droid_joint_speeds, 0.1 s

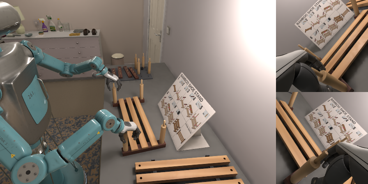R joints 44 36 -35 93 42 -69 12, 573 -229 136, 2 1 -100, 94 34 2, 37, tips 14 20 124, 21 73 126, 4 72 125. L joints 37 34 -29 106 31 -80 25, 536 225 148, 1 -1 -100, -99 16 -1, 40, tips 14 -20 124, 21 -75 126, 3 -74 125. Torso joints 335. Base. Camera 505 -759 767, 17 82 -55, 98 -20 0

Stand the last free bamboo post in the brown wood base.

[0.00, 0.00, 0.00, 0.00, 0.00, 0.00, 0.00, 0.63, -0.003, 0.006, 0.010, 0.000, -0.011, 0.000, 0.000, 0.000, 0.000, 0.00, 0.00, 0.00, 0.00, 0.00, 0.00, 0.00, 0.56, 0.000, 0.000, 0.000, 0.000, 0.000, 0.000, 0.010, 0.004, 0.000, 0.000, 0.000, 0.000, 0.00]
